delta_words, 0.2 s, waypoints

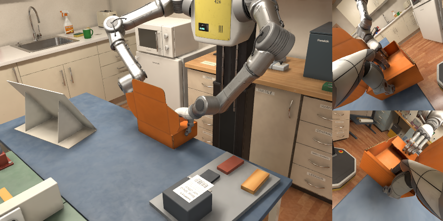R -139 733 1314, -5 100 3, 80 6 -60, 3, tips 17 41 133, 24 61 133, 7 59 135, -11 56 130. L 29 686 1173, -18 97 17, 70 25 -67, 58, tips 13 -14 134, 25 -88 136, 7 -90 135, -11 -87 131. Base. Camera 1592, -3 45 89, 100 6 0

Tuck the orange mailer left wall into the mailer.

R left 1 down 10 away 3 tipaway 0 close 3t504531486i498487495m500489494r500497499 L left 2 down 7 near 5 tipnear 4 tipright 4 close 5t500500500i500505500m499503500r500504500 B500500500
